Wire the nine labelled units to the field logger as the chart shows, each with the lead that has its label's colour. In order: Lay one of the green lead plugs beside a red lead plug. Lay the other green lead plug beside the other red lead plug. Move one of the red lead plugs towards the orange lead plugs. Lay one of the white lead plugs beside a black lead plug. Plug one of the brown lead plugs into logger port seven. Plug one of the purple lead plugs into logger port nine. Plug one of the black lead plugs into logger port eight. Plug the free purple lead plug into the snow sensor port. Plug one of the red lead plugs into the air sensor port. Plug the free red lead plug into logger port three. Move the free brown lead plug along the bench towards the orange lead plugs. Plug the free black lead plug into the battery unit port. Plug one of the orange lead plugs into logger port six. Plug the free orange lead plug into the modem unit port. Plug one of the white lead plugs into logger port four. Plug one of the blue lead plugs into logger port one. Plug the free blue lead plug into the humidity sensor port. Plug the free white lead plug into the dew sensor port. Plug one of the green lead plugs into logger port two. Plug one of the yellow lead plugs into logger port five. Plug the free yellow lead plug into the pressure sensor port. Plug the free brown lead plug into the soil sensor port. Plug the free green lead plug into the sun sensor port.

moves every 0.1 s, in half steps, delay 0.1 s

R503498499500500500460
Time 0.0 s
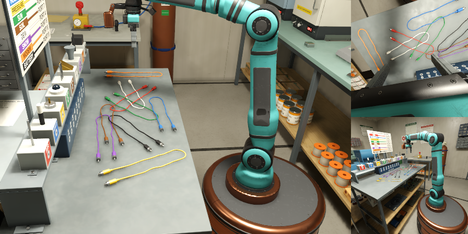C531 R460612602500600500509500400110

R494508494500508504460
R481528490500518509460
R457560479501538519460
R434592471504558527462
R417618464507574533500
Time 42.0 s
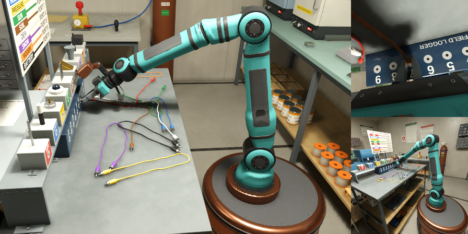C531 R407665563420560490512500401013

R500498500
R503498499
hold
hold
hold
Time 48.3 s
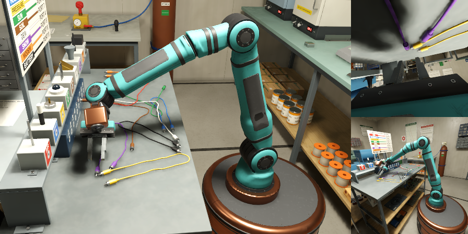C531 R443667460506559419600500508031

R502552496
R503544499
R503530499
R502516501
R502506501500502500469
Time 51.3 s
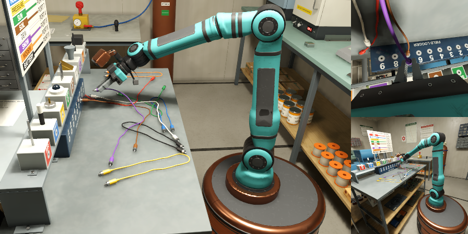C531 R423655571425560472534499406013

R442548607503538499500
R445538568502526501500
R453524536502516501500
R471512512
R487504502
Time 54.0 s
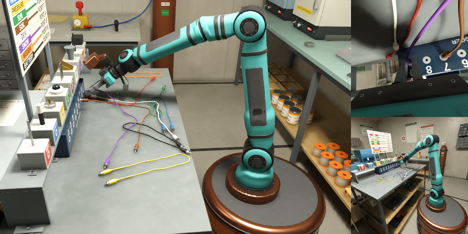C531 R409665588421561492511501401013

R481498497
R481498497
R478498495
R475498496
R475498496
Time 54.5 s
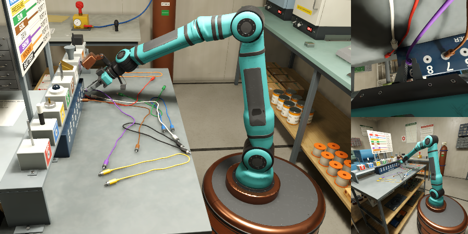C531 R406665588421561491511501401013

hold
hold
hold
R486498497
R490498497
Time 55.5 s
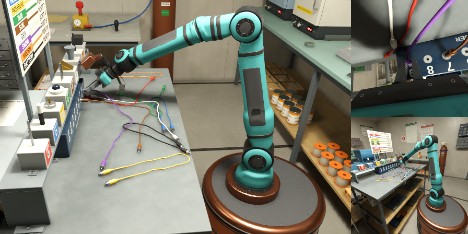C531 R405665588421561492511501401013

hold
hold
hold
R505496498
hold
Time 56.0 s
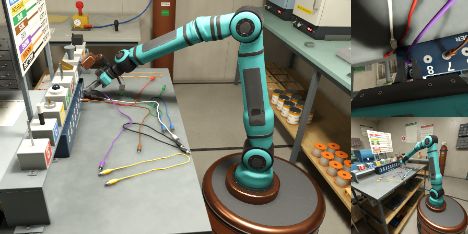C531 R405665588421561492511501401013

hold
hold
hold
hold
hold
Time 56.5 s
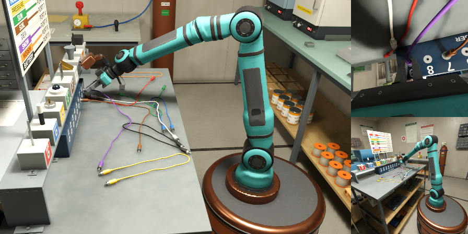C531 R405665588421560492511501401013

hold
hold
hold
hold
hold
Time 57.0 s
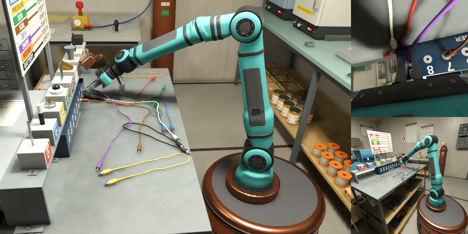C531 R405665588421560492511501401013

hold
hold
hold
hold
hold
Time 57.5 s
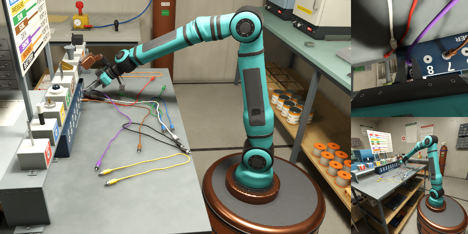C531 R405665588421560492511501401013

hold
hold
hold
hold
hold
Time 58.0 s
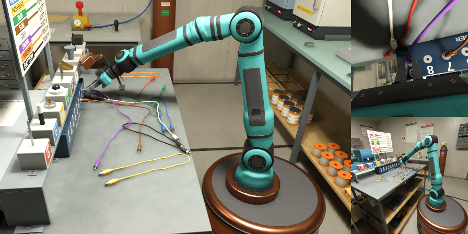C531 R405665588421560492511501401013

hold
hold
hold
hold
hold
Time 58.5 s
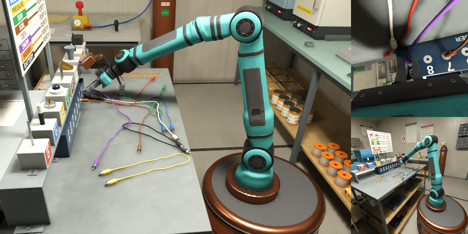C531 R405665588421560492511501401013

hold
hold
hold
hold
hold
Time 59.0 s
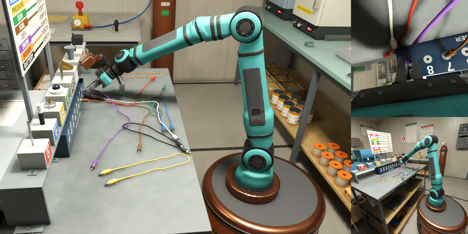C531 R405665588421560492511501401013

hold
hold
hold
hold
hold
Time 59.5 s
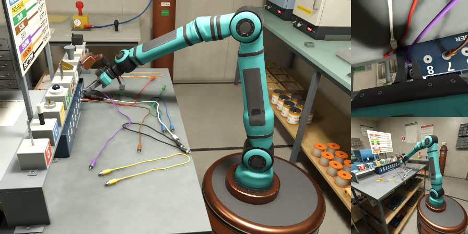C531 R405665588421560492511501401013

hold
hold
hold
hold
hold
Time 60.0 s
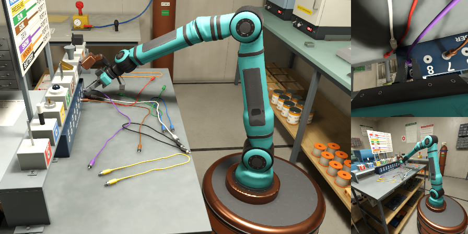C531 R405665588421560492511501401013

hold
hold
hold
hold
hold
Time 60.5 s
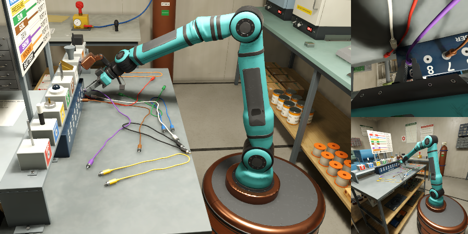C531 R405665588421560492511501401013

hold
hold
hold
hold
hold
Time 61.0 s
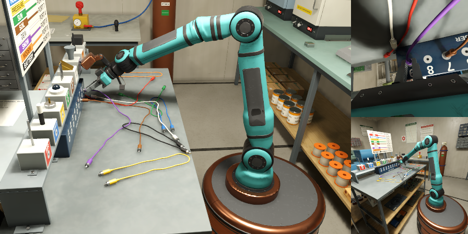C531 R405665588421560492511501401013

hold
hold
hold
hold
hold
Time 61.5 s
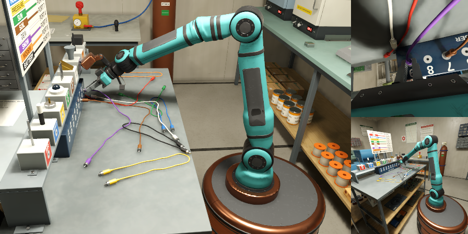C531 R405665588421560492511501401013

hold
hold
hold
hold
hold
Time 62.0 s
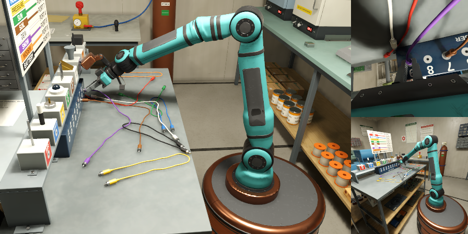C531 R405665588421560492511501401013

hold
hold
hold
hold
hold
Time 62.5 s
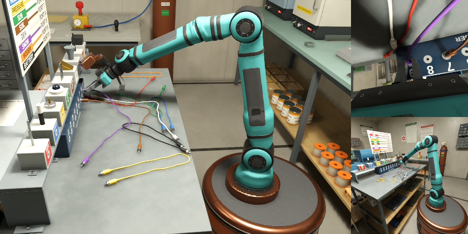C531 R405665588421560492511501401013

hold
hold
hold
hold
hold
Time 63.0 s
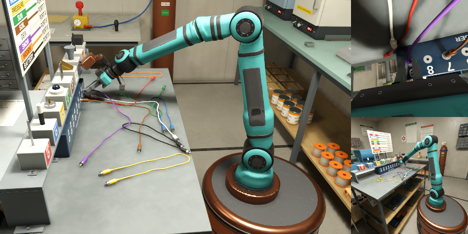C531 R405665588421560492511501401013

hold
hold
hold
hold
hold
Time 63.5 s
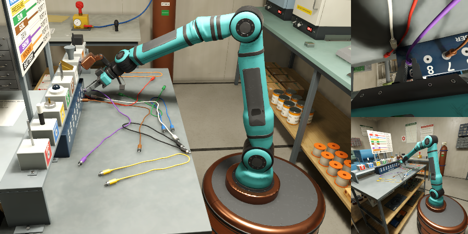C531 R405665588421560492511501401013

hold
hold
hold
hold
hold
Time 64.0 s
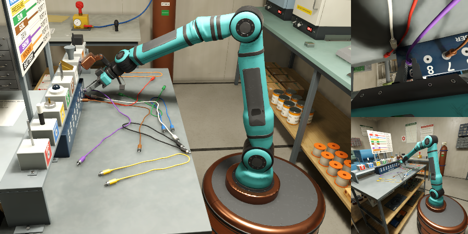C531 R405665588421560492511501401013

hold
hold
hold
hold
hold
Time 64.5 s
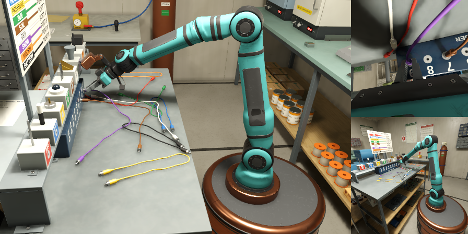C531 R405665588421560492511501401013

hold
hold
hold
hold
hold
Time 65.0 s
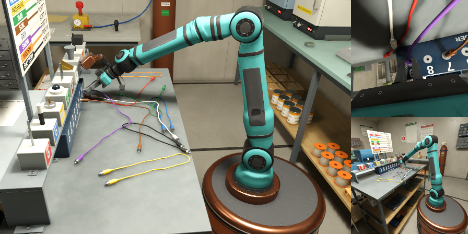C531 R405665588421560492511501401013

hold
hold
hold
hold
hold
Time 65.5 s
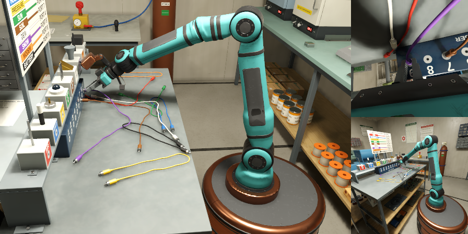C531 R405665588421560492511501401013

hold
hold
hold
hold
hold
